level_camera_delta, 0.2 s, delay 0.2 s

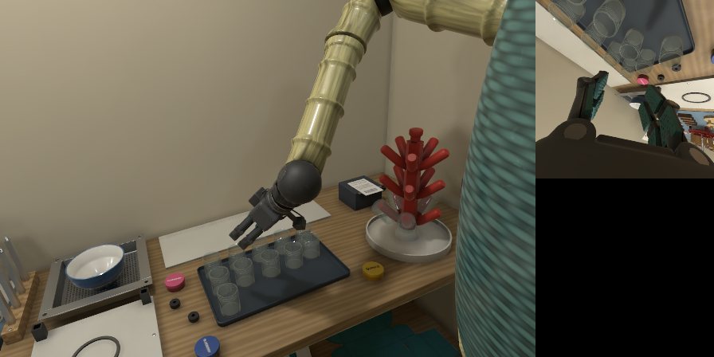R -90 465 720, -54 72 44, -54 10 -83, 62. Camera 673, -4 42 91, 100 9 0

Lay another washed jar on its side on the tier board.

R453536467508482529500
